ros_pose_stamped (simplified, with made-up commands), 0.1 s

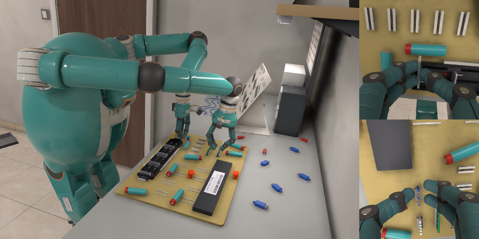R 514 86 64, -9 0 -100, -100 0 9, 12, tips 0 -15 145, 12 14 147, -12 14 146. L 351 128 57, 1 8 -100, 0 -100 -8, 0, tips 0 7 145, 12 -7 146, -12 -7 146. Base. Camera 680 -846 550, -31 87 -38, 93 35 6
right_pose: {position: {x: 0.5143, y: 0.0859, z: 0.0643}, orientation: {x: 0.707, y: -0.706, z: -0.030, w: 0.032}}
right_gripper: {position: 0.0119}
right_thumb: {thumb_x: 0.0000, thumb_y: -0.0151, thumb_z: 0.1449}
right_index: {index_x: 0.0115, index_y: 0.0140, index_z: 0.1465}
right_middle: {middle_x: -0.0115, middle_y: 0.0140, middle_z: 0.1464}
left_pose: {position: {x: 0.3510, y: 0.1284, z: 0.0567}, orientation: {x: -0.999, y: 0.000, z: -0.003, w: 0.041}}
left_gripper: {position: 0.0000}
left_thumb: {thumb_x: 0.0000, thumb_y: 0.0073, thumb_z: 0.1449}
left_index: {index_x: 0.0115, index_y: -0.0075, index_z: 0.1460}
left_middle: {middle_x: -0.0115, middle_y: -0.0070, middle_z: 0.1463}
base: {forward: 0.0000, left: 0.0000, turn_left: 0.000}

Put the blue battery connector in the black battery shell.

right_pose: {position: {x: 0.5162, y: 0.1108, z: 0.0551}, orientation: {x: 0.707, y: -0.706, z: -0.025, w: 0.027}}
right_gripper: {position: 0.0129}
right_thumb: {thumb_x: 0.0000, thumb_y: -0.0157, thumb_z: 0.1456}
right_index: {index_x: 0.0115, index_y: 0.0146, index_z: 0.1472}
right_middle: {middle_x: -0.0115, middle_y: 0.0145, middle_z: 0.1470}
left_pose: {position: {x: 0.3260, y: 0.1363, z: 0.0503}, orientation: {x: -0.999, y: -0.001, z: -0.001, w: 0.041}}
left_gripper: {position: 0.0004}
left_thumb: {thumb_x: 0.0000, thumb_y: -0.0075, thumb_z: 0.1378}
left_index: {index_x: 0.0115, index_y: 0.0035, index_z: 0.1411}
left_middle: {middle_x: -0.0115, middle_y: 0.0043, middle_z: 0.1410}
base: {forward: 0.0001, left: 0.0000, turn_left: 0.000}
